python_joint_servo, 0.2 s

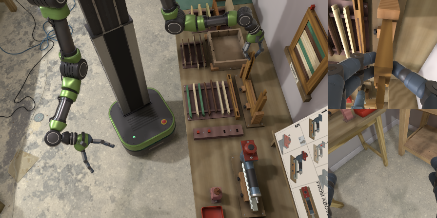R joints 43 6 74 62 -106 7, 516 -347 186, 74 37 -56, 41 -91 -6, 126, tips 0 -75 146, 12 74 147, -12 74 147. L joints 56 7 96 12 -62 -166, 416 594 234, 31 -19 -93, 43 90 -4, 14, tips 0 17 144, 12 -14 146, -12 -14 146. Torso joints 841. Base. Camera 1074 -216 1395, -46 18 -87, 48 88 -7
right.servo_j([0.742, 0.096, 1.291, 1.079, -1.856, 0.116])
right.gripper.move(0.126)
right.move_thumb(0.000, -0.075, 0.146)
right.move_index(0.012, 0.074, 0.147)
right.move_middle(-0.012, 0.074, 0.147)
left.servo_j([0.980, 0.113, 1.673, 0.213, -1.077, -2.890])
left.gripper.move(0.014)
left.move_thumb(0.000, 0.017, 0.144)
left.move_index(0.012, -0.014, 0.146)
left.move_middle(-0.012, -0.014, 0.146)
torso.move(0.841)
base.move(0.000, 0.000, 0.000)

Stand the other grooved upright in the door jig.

left.servo_j([0.981, 0.114, 1.669, 0.213, -1.072, -2.891])
left.gripper.move(0.000)
left.move_thumb(0.000, 0.012, 0.142)
left.move_index(0.012, -0.009, 0.144)
left.move_middle(-0.012, -0.009, 0.144)
